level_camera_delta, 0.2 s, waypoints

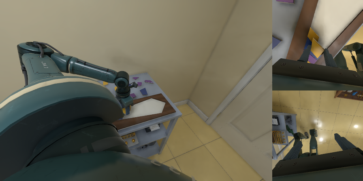R 393 205 -113, 0 100 0, 62 0 -78, 110. L -63 447 359, -1 100 0, 56 0 -83, 44. Base. Head 52 40. Camera 501, 0 64 77, 100 0 0

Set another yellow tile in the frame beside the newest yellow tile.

L517507486500502499489 B499500500
